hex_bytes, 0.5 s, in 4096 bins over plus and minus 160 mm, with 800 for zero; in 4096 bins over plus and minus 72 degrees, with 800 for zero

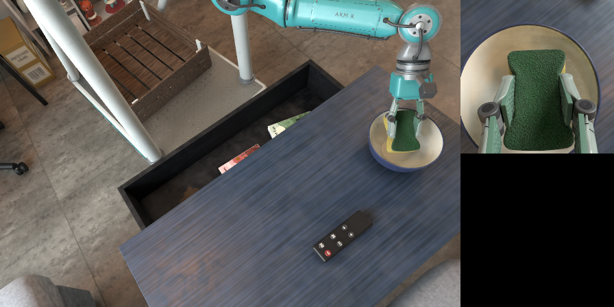R 314 698 402, -1 80 -60, -100 0 2, 41. Camera 1357, -12 88 46, 99 13 0

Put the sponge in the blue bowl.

6657A1A767F87F57F533C
